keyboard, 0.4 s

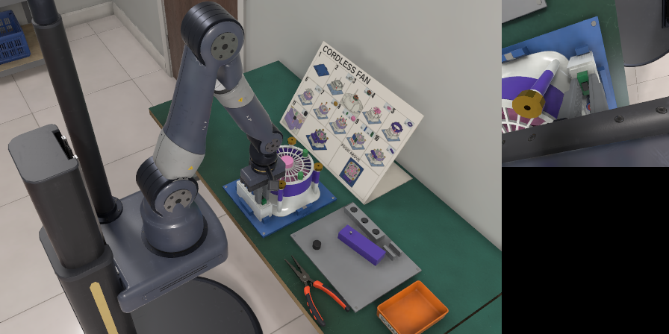R 36 1058 915, -1 100 0, -84 -1 -54, 13. Base. Camera 1128, 0 72 70, 100 -1 0

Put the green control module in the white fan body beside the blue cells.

> z15
